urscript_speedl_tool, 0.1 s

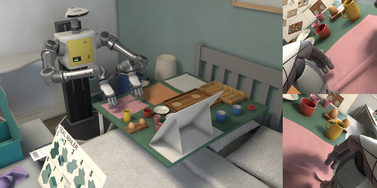R -212 937 1618, 0 100 0, 52 0 -86, 35, tips 14 25 134, 25 76 135, 6 76 135, -11 77 131. L -58 939 1740, 0 100 1, -52 -1 85, 49, tips 13 -18 134, 25 -84 136, 7 -82 135, -11 -82 131. Base. Camera 978, -1 47 88, 100 1 0

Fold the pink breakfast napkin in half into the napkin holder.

speedl(in_tool([0.000, -0.005, -0.002, 0.00, 0.00, 0.00]), a=5) # right
rq_move(135) # right
set_thumb([0.000, 0.000, 0.000]) # right
set_index([0.000, 0.000, 0.000]) # right
set_middle([0.000, 0.000, 0.000]) # right
set_ring([0.000, 0.000, 0.000]) # right
speedl(in_tool([-0.003, 0.012, 0.000, 0.00, 0.00, 0.00]), a=5) # left
rq_move(131) # left
set_thumb([0.000, 0.000, 0.000]) # left
set_index([0.000, 0.000, 0.000]) # left
set_middle([0.000, 0.000, 0.000]) # left
set_ring([0.000, 0.000, 0.000]) # left
set_base([0.000, 0.000, 0.00])
